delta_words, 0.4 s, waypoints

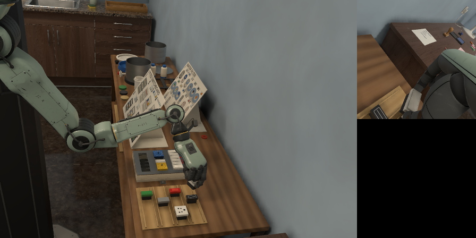R 147 782 923, 3 100 -3, 60 -4 -80, 23, tips 19 26 149, 20 84 150, 8 52 77, -13 50 69. Base. Camera 927, 6 49 87, 99 -12 0

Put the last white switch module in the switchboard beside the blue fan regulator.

R left 36 up 2 away 68 ccw 17 close 14t501519496i502483496m500501499r500502499 B500500500
